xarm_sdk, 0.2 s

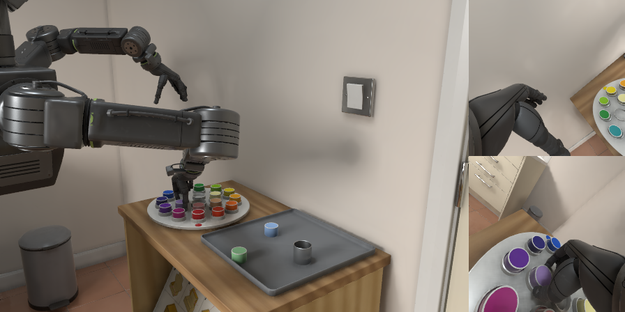R 464 40 33, 0 0 -100, 8 100 0, 20, tips 12 15 104, 13 56 105, 5 37 56, -8 35 49, -18 34 45. L 536 216 303, 0 0 -100, -100 0 0, 81, tips 13 10 103, 18 -89 104, 3 -90 105, -11 -90 102, -24 -88 86. Base. Camera -52 -960 481, 55 79 -27, 82 -58 -1
right.set_servo_cartesian([463.7, 39.6, 33.5, 179.9, 0.0, 175.2])
right.set_gripper_position(207)
right.move_thumb(11.9, 14.6, 104.4)
right.move_index(13.2, 56.2, 105.2)
right.move_middle(5.3, 37.4, 55.5)
right.move_ring(-8.1, 35.0, 49.2)
right.move_little(-17.8, 33.9, 44.6)
left.set_servo_cartesian([536.0, 216.2, 303.1, 179.8, 0.0, -90.0])
left.set_gripper_position(850)
left.move_thumb(12.6, 10.3, 103.3)
left.move_index(17.7, -89.0, 104.3)
left.move_middle(3.3, -89.5, 105.2)
left.move_ring(-10.5, -90.1, 102.1)
left.move_little(-23.6, -87.9, 85.7)
base.move(0.0, 0.0, 0.0)

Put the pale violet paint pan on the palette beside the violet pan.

right.set_servo_cartesian([463.5, 39.4, 33.0, 180.0, 0.1, 175.2])
right.set_gripper_position(46)
right.move_thumb(12.6, 24.8, 103.4)
right.move_index(14.2, 46.6, 103.0)
right.move_middle(5.6, 37.4, 53.7)
right.move_ring(-8.1, 36.0, 48.0)
right.move_little(-17.6, 34.4, 44.2)
left.set_servo_cartesian([535.7, 216.3, 303.3, 179.9, 0.0, -90.0])
base.move(-0.2, -0.2, 0.0)
